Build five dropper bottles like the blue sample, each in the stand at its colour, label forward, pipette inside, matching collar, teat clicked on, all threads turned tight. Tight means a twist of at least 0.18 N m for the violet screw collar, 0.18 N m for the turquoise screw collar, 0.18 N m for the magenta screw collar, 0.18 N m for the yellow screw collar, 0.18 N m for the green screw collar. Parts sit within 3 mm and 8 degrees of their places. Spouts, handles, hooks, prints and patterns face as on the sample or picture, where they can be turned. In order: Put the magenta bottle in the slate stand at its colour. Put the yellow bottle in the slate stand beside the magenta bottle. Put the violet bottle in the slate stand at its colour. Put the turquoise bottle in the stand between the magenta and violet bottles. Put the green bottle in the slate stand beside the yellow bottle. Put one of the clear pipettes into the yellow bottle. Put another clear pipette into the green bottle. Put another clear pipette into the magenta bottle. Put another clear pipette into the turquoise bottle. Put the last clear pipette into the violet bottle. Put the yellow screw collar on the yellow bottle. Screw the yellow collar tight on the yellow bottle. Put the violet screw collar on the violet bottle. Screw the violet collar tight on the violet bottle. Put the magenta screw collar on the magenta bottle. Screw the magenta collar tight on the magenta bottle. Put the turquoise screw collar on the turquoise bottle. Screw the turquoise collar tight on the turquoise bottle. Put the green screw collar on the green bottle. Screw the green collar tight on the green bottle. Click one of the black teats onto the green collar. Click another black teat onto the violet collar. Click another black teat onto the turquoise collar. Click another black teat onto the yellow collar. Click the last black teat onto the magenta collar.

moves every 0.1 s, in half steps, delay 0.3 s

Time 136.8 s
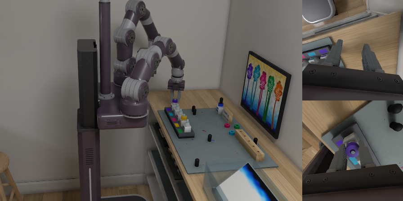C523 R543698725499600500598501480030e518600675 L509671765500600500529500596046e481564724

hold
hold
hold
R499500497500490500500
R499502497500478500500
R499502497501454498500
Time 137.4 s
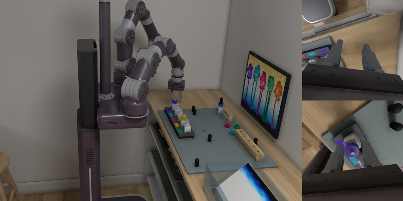C523 R543698725499600499598501480044e518600675 L509670765500600500529500596046e481563724

R499498496501432498500
R498496495500414500500
R498496495500404500500
R499498497500398500500
R499498497500398500500
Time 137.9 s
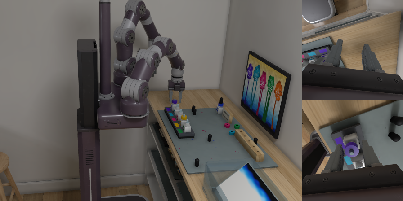C523 R543698725500600499598500520044e518600675 L509670765500600500529500596046e481563724

R499498497500398500500
R499498497500398500500
R498498499500398500500
R498498499500398500500
R499498497500398500500
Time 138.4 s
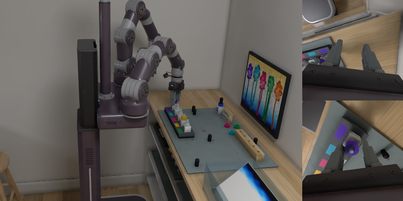C523 R543698725500600499542501591044e518600675 L509670765500600500529500596046e481563724

R499498497500398500500
R499498497502398501500
R499498497500398500500
R499498497501398498500
R499498497501398498500
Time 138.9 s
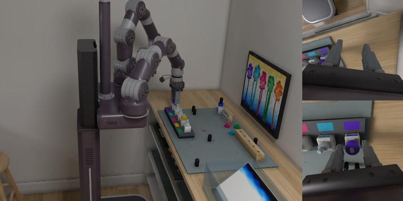C523 R543698725500600499460501592044e518600675 L509670765500600500529500596046e481563724

R499498497500398500500
R499498497500398500500
R499500497500398500500
R499500497500398500500
R498498499501398498500
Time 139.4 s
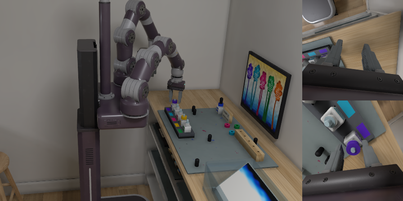C523 R543698725499600499401500512044e518600675 L509670765500600500529500596046e481563724

R498498499501398498500
R499498497500398500500
R501498498500398500500
R501498498500398500500
R499498497501398498500
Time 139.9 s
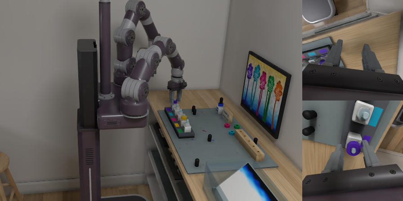C523 R543698725500600499425499434044e517600675 L509670765500600500529500596046e481563724

R499498497501398498500
R497498497500398500500
R499498497500404500500
R499498497502412501500
R499498497502434501500
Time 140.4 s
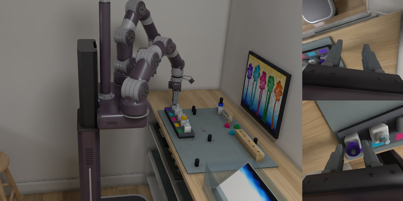C523 R543698725500600499518499402044e518600675 L509670765500600500529500596046e481563724

R498498499500458500500
R498498499500478500500
R499498497500492500480
hold
hold
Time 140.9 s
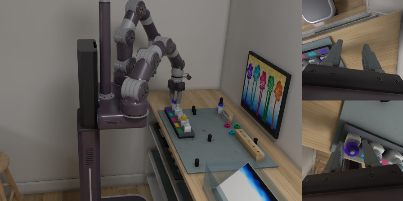C523 R543698725499600499570500429044e518600675 L509670765500600500529500596046e481563724

hold
R499500497501500498492
hold
R498502499500502500500
R498504499500526500500
R499504497500556500500
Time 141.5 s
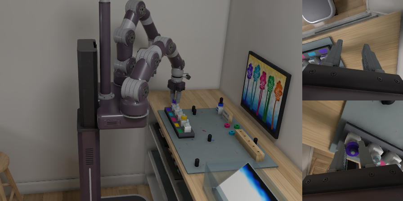C523 R543698725500600499573500432030e517600675 L509670765500600500529500596046e481563724

R499504497502586501500
R499504497502606501500
R498504499502618501500
R498504499502620501500
R498504499502620501500
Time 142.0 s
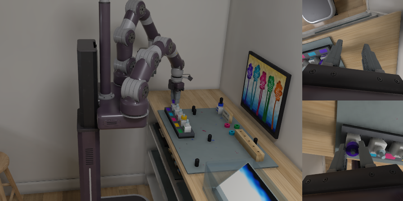C523 R543698725500600499544499410030e517600675 L509670765500600500529500596046e481563724

R500504500502620501500
R499504502502620501500
R499504502502620501500
R500504500503622499500
R500504500503622499500
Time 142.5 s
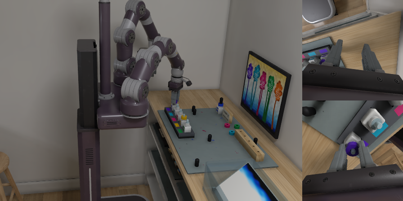C523 R543698725500600499441499419030e518601675 L509670765500600500529500596046e482564724

R500504500500620500500
R502504501500620500500
R502504501500620500500
R502504501501622498500
R503504499501620498500
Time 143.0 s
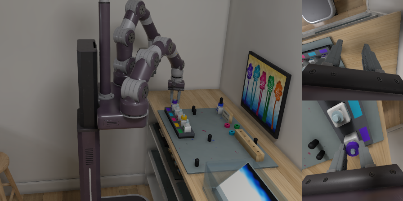C523 R543699725499600499403500525030e518601675 L509670765500600500529500596046e481564724

R503504499503620499500
R503504499502620501500
R503504499500620500500
R503504499500620500500
R503504497501620498500
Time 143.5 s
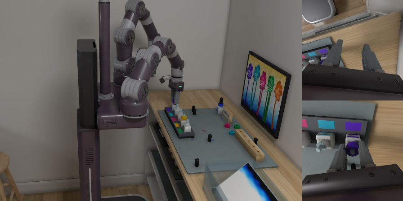C523 R543699725499600499468500595030e518601675 L509670765500600500529500596046e481564724

R501504496501620498500
R501504496500620500500
R501504496500622500500
R501504496500620500500
R501504496500598500500
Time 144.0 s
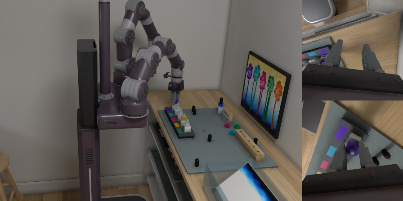C523 R543699725500600500577501564030e518601675 L509670765500600500529500596046e481563724

R501504498500572500500
R501504498500542500500
hold
hold
R501498498
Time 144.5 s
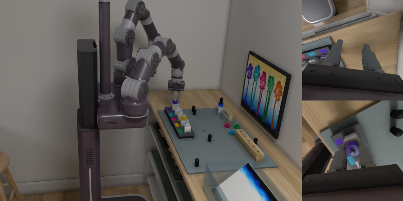C523 R543699725499600500599501484030e518601675 L509670765500600500529500596046e481563724

hold
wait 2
R499500497500500500511
hold
hold
R499498497501482498500
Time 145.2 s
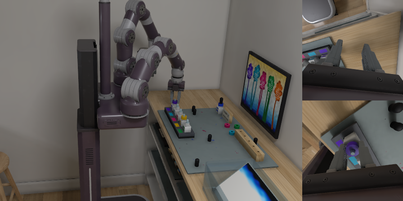C523 R543699725499600500598501481030e518601675 L509670765500600500529500596046e481564724

R499500497501452498500
R499502497501420498500
R499500497500398500500
R499498497500386500500
R498498499500382500500
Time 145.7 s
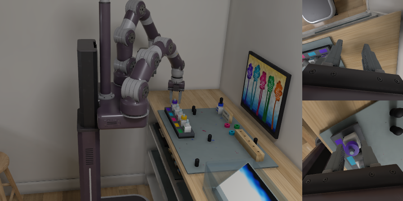C523 R543699725500600499600500504041e518601675 L509670765500600500529500596046e481563724

R499498497500382500500
R499498497500382500500
R499498497500382500500
R499498497500380500500
R499498497500380500500
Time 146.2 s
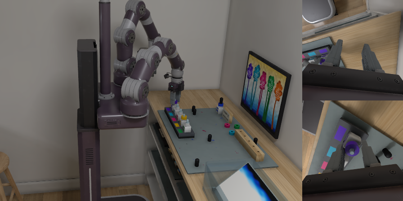C523 R543699725500600499555501583041e518601675 L509670765500600500529500596046e481563724

R499498497500380500500
R498498499502382501500
R498498499502382501500
R499498497501380498500
R499496497501380498500
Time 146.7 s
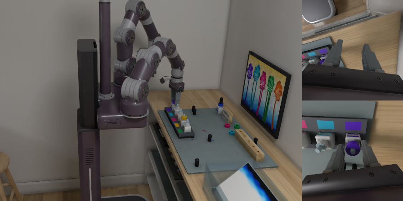C523 R543699725500600499451501587041e518601675 L509670765500600500529500596046e481563724

R499496497501382498500
R499498497500382500500
R499498497500382500500
R501498498501380498500
R499498497501380498500
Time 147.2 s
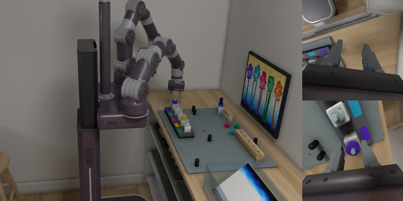C523 R543699725500600500400500496041e518601675 L509670765500600500529500596046e481563724

R498498499500382500500
R498496499500382500500
R499498497501382498500
R499498497501380498500
R499498497500382500500
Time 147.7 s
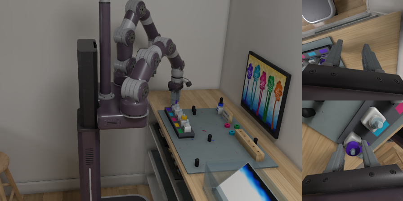C523 R543699725499600499467499406041e518601675 L509670765500600500529500596046e481563724

R499498497500398500500
R499498497500422500500
R499498497500454500500
R499498497502482501484
hold
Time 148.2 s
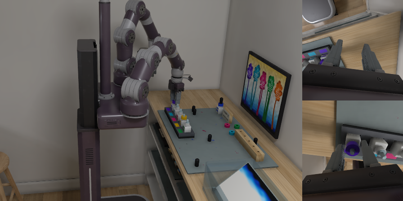C523 R543699725500600499562499422041e518601675 L509670765500600500529500596046e481563724

hold
hold
hold
R498498499500520500492
R498498499500548500500
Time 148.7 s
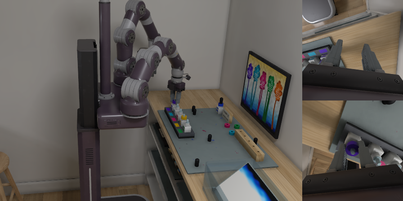C523 R543699725499600500573500431030e518601675 L509670765500600500529500596046e481563724

R499498497500578500500
R500498500500604500500
R500498500500616500500
R500498500500618500500
R499498497501618498500
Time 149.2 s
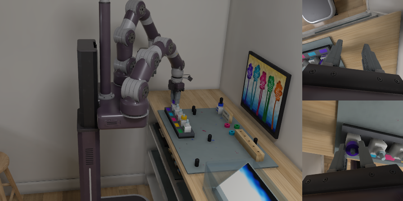C523 R543699725499600499547500412030e518601675 L509670765500600500529500596046e481564724

R498498499501620498500
R498498499500620500500
R500498500502620501500
R501500498502620501500
R501500498502618501500
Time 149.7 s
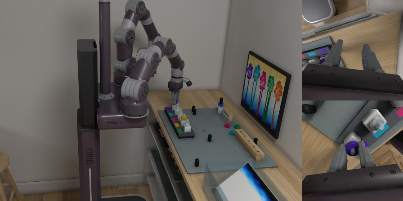C523 R543699725500600499436499424030e517601675 L509670765500600500529500596046e481564724

R501500498500618500500
R501498498500620500500
R501498498500620500500
R501498498501620498500
R501500498500620500500
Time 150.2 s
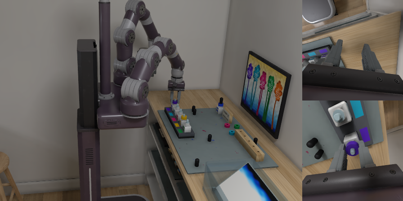C523 R543699725499600499401499511029e518601675 L509670765500600500529500596046e481564724

R499500497500618500500
R501498498500618500500
R499498497500620500500
R499498497500620500500
R498498499500620500500
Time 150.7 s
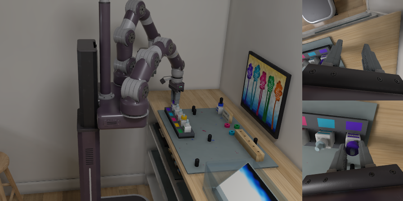C523 R543699725499600499475500597029e518601675 L509670765500600500529500596046e481563724

R500498500500620500500
R500500500501618498500
R500500500503620499500
R500498500503618499500
R501498498500602500500
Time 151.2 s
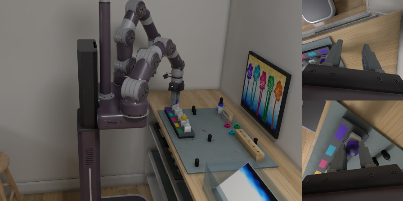C523 R543699725499600499575502566029e518601675 L509670765500600500529500596046e481563724

R501498498500576500500
R501498498501546498500
R499498497501520498500
hold
hold
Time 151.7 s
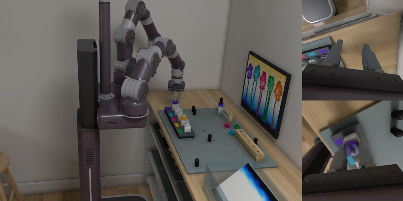C523 R543699725499600499599501489029e518601675 L509670765500600500529500596046e481564724

R501498498500498500512
hold
hold
hold
R497500497501494498500
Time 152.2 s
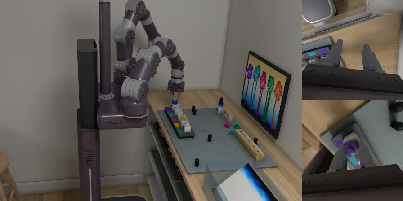C523 R543699725499600499598501480029e518601675 L509670765500600500529500596046e481563724

R499498497501468498500
R498498499500438500500
R498498499500410500500
R499498497500392500500
R499498497500384500500
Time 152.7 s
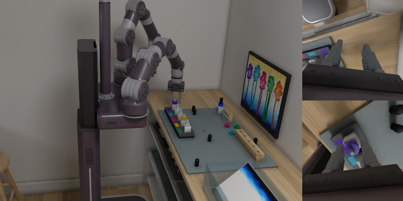C523 R543699725500600499600500496041e518601675 L509670765500600500529500596046e481563724

R499498497500384500500
R499498497500384500500
R499498497500384500500
R499498497500384500500
R499498497500384500500
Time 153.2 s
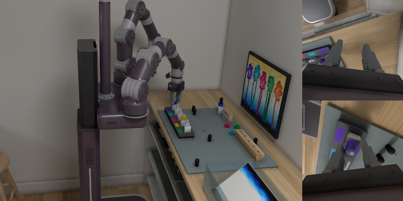C523 R543700725500600499566501576041e518601675 L509670765500600500529500596046e481563724

R499498497500384500500
R499498497500382500500
R498498499500384500500
R498498499500390500500
R499498497500412500500
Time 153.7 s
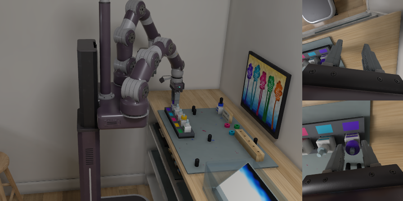C523 R543699725500600499465501594041e518601675 L509670765500600500529500596046e481563724

R499498497500438500500
R499498497500470500500
R499500497500490500483
hold
hold
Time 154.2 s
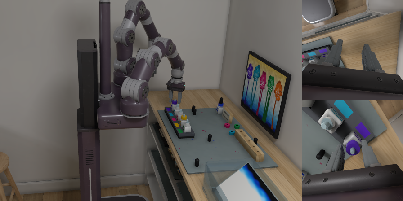C523 R543699725499600499405500531041e518601675 L509670765500600500529500596046e481563724

hold
R501498498501508498491
R501498498501534498500
R501498498500564500500
R501498498502590501500
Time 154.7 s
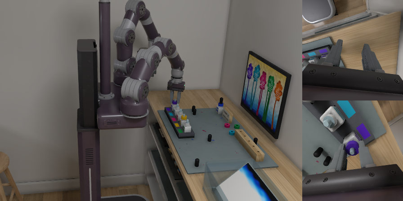C523 R543700725499600499404500529030e518601675 L509670765500600500529500596046e481563724

R501498498500606500500
R501498498500612500500
R498500499501614498500
R498500499501616498500
R501498498500610500500
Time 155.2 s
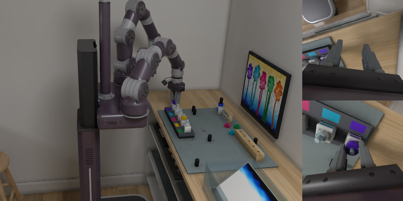C523 R543700725499600499440500580030e518601675 L509670765500600500529500596046e481563724

R500498500502588501500
R498498499502562501500
R498498499503532499500
R498498499500512500500
R498498499500504500500
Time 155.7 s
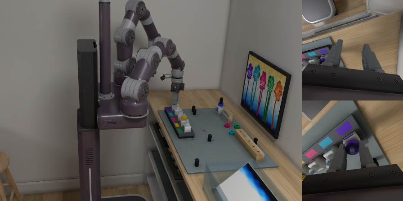C523 R543700725499600499531501595031e518601675 L509670765500600500529500596046e481564724

hold
R498498499500502500511
hold
R499496497
R499484497
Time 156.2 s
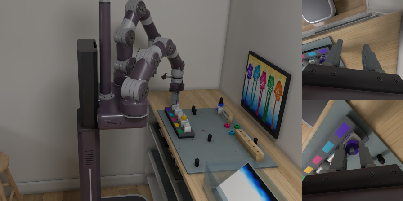C523 R543700725500600499543501590030e518601675 L509670765500600500529500596046e481564724

R499470496
R501462496
R509462493501498498500
R528476482499490497500
R551492469499480497509
